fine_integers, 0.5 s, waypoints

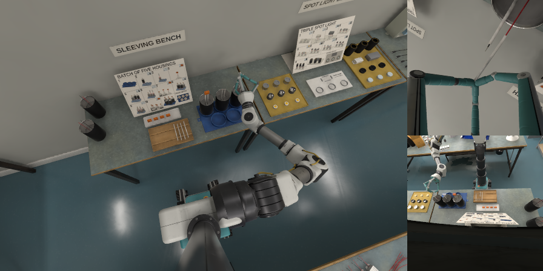R 676 -401 296, 99 -16 4, 16 99 0, 0, tips 0 -8 166, 5 4 167, -4 3 168. Base. Camera 34 -24 1158, 35 -8 -93, -24 -97 0
67624,-40142,29643,1252,15304,-1232,6,0,-759,16613,509,364,16734,-441,319,16792,0,0,0

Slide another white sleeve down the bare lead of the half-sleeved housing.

67566,-39973,22632,1248,15317,-1219,56,0,-564,16513,274,169,16501,-114,36,16473,-3,-13,-1
